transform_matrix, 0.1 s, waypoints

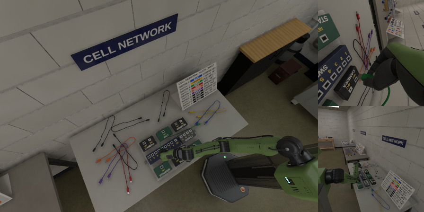R 669 -433 1028, 13 -65 -75, 97 22 -2, 2, tips 18 34 125, 16 58 125, 7 45 62, -10 43 55. Base. Camera 766 -300 2116, -18 -38 -91, -93 37 2
matrix: -0.181 0.975 0.131 0.669 0.724 0.223 -0.652 -0.433 -0.665 -0.023 -0.746 1.028; gripper: 0.002; thumb: 0.018 0.034 0.125; index: 0.016 0.058 0.125; middle: 0.007 0.045 0.062; ring: -0.010 0.043 0.055
base: 0.000 0.000 0.000

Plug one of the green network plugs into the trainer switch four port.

matrix: -0.169 0.979 0.116 0.673 0.748 0.204 -0.631 -0.451 -0.642 -0.019 -0.767 0.986; gripper: 0.000; thumb: 0.020 0.065 0.112; index: 0.021 0.029 0.111; middle: 0.006 0.045 0.063
base: 0.000 0.000 0.001
